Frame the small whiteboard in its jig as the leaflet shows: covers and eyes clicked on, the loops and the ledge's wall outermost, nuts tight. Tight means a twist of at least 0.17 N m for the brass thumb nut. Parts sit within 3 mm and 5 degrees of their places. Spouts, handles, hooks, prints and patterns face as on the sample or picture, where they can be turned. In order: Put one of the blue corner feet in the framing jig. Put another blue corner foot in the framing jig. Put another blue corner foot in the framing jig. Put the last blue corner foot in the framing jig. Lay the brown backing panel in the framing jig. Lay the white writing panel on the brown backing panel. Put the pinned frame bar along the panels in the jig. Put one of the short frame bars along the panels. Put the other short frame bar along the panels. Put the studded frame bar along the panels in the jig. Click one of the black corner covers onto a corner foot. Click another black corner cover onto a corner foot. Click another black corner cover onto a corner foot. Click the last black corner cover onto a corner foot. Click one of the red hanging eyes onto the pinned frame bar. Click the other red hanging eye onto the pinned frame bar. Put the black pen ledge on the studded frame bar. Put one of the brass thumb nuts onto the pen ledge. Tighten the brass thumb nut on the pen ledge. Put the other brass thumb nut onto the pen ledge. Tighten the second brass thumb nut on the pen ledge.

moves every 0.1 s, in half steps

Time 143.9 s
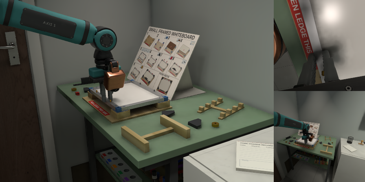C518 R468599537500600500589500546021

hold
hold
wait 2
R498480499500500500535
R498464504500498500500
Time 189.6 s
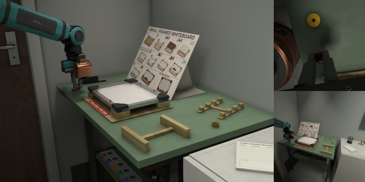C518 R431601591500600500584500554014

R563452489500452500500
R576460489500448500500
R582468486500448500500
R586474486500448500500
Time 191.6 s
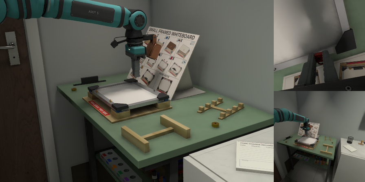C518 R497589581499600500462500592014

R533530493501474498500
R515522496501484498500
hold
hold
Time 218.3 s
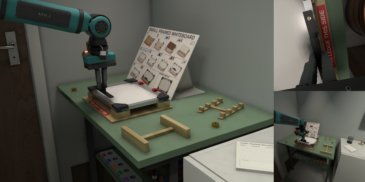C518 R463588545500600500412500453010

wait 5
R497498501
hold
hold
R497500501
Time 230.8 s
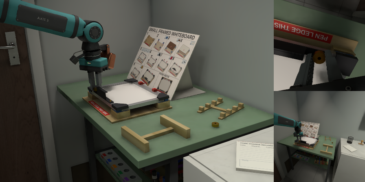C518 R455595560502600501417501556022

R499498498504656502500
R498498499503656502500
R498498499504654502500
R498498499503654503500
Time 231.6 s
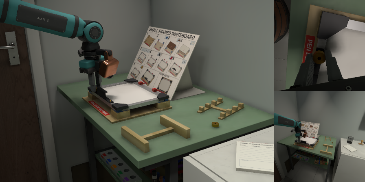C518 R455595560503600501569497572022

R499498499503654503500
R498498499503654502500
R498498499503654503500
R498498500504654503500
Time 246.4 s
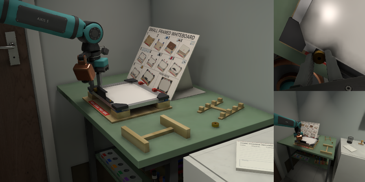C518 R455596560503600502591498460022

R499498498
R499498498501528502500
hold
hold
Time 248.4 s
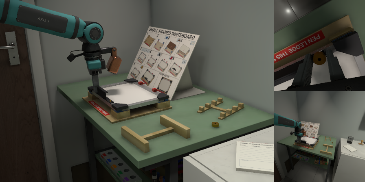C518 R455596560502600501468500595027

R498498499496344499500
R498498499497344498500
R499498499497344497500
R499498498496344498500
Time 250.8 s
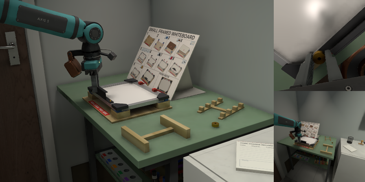C518 R455596560503600502481502402023

R500496498502656502500
R499496498503656503500
R499496498501656502500
R499498499501656501500
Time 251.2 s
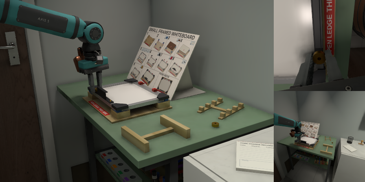C518 R455596560502600501415502447023

R498498499502656501500
R498498499504656501500
R498496498504656501500
R498496498504656502500
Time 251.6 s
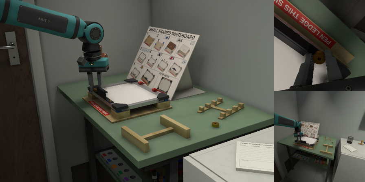C518 R455596560502600501404501526023

R498496499502656501500
R497498499504656503500
R497498500504656502500
R498498499503656503500
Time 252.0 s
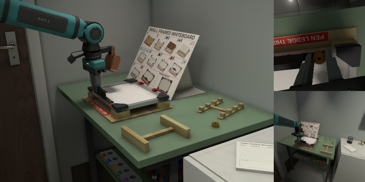C518 R455596560502600501454500589023

R498496499504656502500
R498496499503656503500
R498496500504656502500
R498498500505656503500
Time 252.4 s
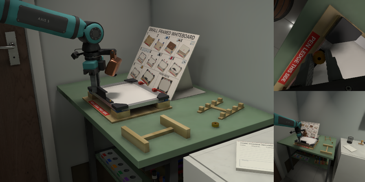C518 R455596560502600501524498597023

R498498501505656502500
R497496499504656502500
R497496500504656502500
R498496499503656502500
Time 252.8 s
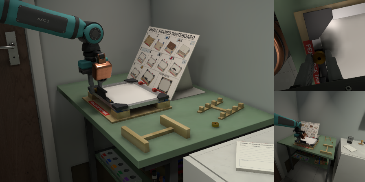C518 R455596560502600502592497539023

R498496499503658503500
R498496500504658503500
R500496500504650502500
R500496498502610502500
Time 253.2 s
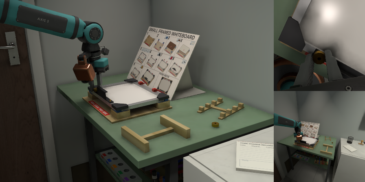C518 R455596560502600502591498459023

R499496498503566501500
hold
hold
hold
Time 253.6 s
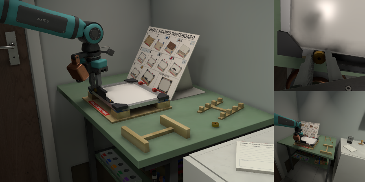C518 R455596560502600502576499435023

hold
R499496498499454498510
R499496498499408498505
R499498498497368497500
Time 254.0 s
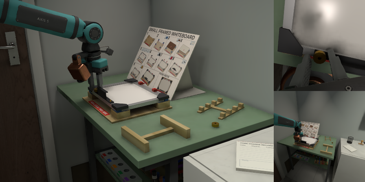C518 R455595560503600502585499448029

R498498501496352498500
R498498501497346497500
R498498500495344497500
R498498498496344498500
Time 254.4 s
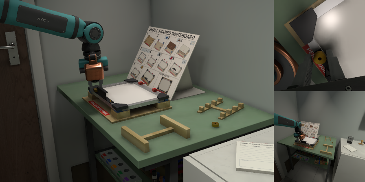C518 R455595560502600502597497524028

R499498498497344497500
R498498499496346498500
R498498499497346498500
R499498498497344497500
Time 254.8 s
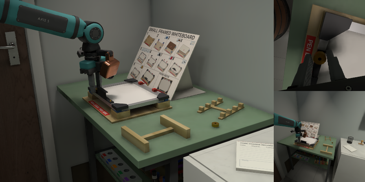C518 R455596560502600501548498587028

R499496498498344497500
R499496498497344497500
R498496500498344498500
R498498500496344498500
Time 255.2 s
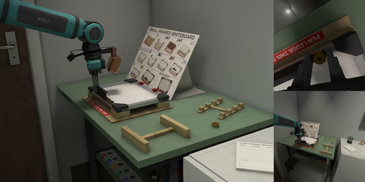C518 R455595560502600501469499595028

R498498499497344497500
R498498499497344498500
R499498499497344497500
R499498498496344498500
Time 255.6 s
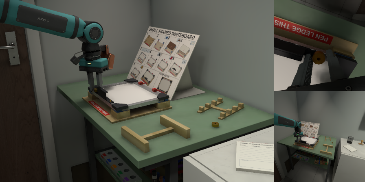C518 R455595560502600501409502541028

R499498498497346497500
R500496498498346498500
R500496498496346498500
R500498500496344499500
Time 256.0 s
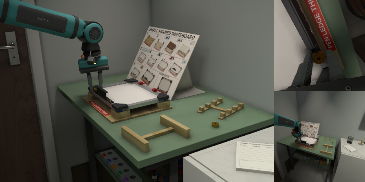C518 R455595560503600501408503462028

R498498499496344498500
R498498499497344498500
R499498499497344497500
R499496498496344498500
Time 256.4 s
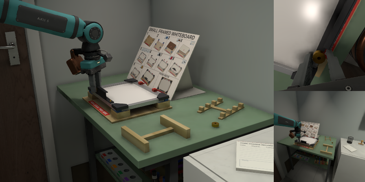C518 R455595560503600502465502406028

R498498501497352497500
R498498500498390498500
R498498500
R498498500498472500500
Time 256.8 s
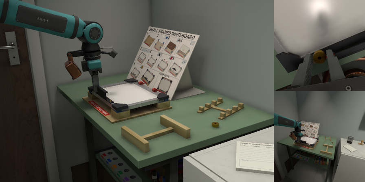C518 R455595560503600502529501404028

hold
hold
hold
R499498497502546501472
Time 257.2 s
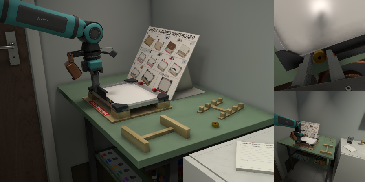C518 R455595560503600501533500406028

R499498497504590501500
R499498497504624501500
R498498500504632503500
R498498500504622502500
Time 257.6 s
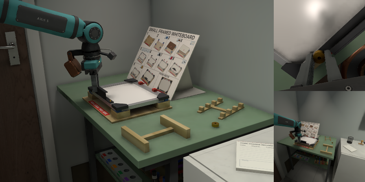C518 R455595560503600501482502402021

R500498500502608502500
R499498498503598501500
R499498498503592501500
R499498498503590500500
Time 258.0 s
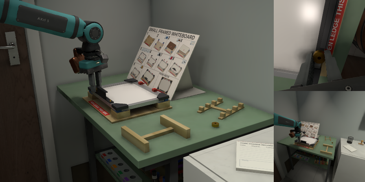C518 R455595560502600501433503426021

R499498499501590501500
R498498499502590501500
R498498499502590501500
R498498499502590501500
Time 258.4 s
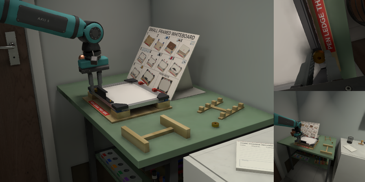C518 R455595560502600501406503465021

R499498497502590501500
R499498498502590500500
R498498498502590500500
R498498498502590500500
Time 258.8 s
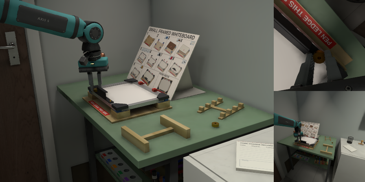C518 R455595560502600501401502512021

R498498498502590502500
R498498499502590501500
R499498498500484500500
hold
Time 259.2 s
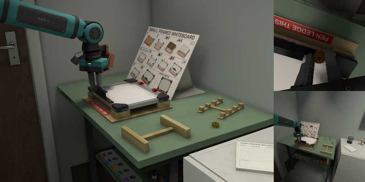C518 R455595560503600501414502550021

hold
hold
hold
R497498499500510500500
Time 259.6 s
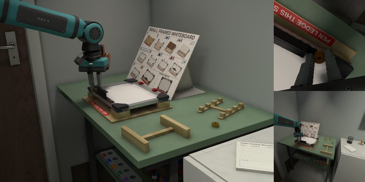C518 R455595560502600501404502529021

R498498499500524500500
R498498499500526500500
hold
hold
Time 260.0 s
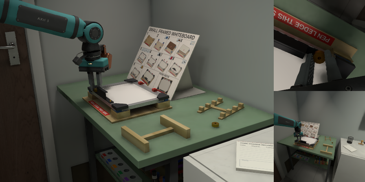C518 R455595560503600501408502538021

hold
hold
hold
R499498498500502500510
R499498498500502500506
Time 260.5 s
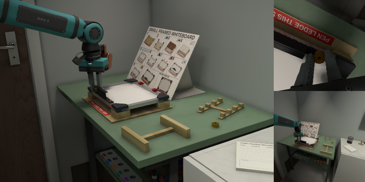C518 R455595560503600501408502539029

hold
hold
hold
hold
R498478501500500500510
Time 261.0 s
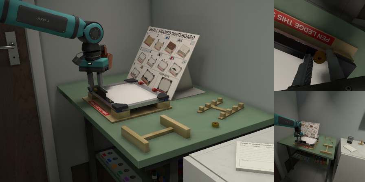C518 R455595560503600501408502540027

R500458500
R503436497
R509426492500498500500
R529434476500494500500
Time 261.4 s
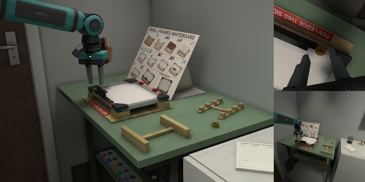C518 R456588560503600501408502540037

R555446461500492500500
R584468442500490500500
R607486428500488500500
R619500421498486501500
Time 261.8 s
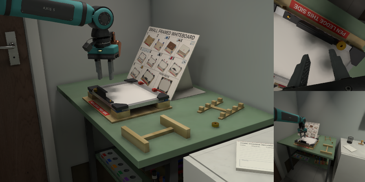C518 R469582552502600502406501534037

R624510415498484501500
R624514413498484501500
R625516414500484500500
R626516413499484498500
